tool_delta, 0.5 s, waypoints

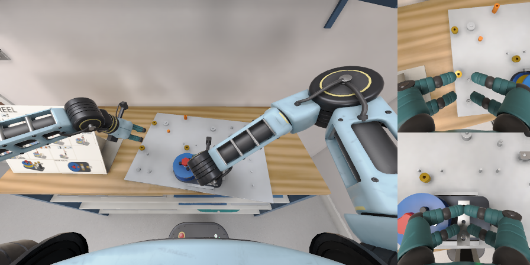R 34 503 240, 8 88 47, 99 -2 -14, 0, tips 19 -6 109, 19 7 109, -19 13 109, -19 -14 109. L -263 437 335, 11 90 41, 97 0 -26, 21, tips 19 18 109, 19 -18 109, -19 -19 109, -19 19 109. Base. Head 0 52. Camera 581, 0 78 62, 100 0 0

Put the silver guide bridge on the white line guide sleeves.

R494500511t500501500i500499499m500497498r500503498 L500500500500500500501i500500499m500500500r500500500 B500500501
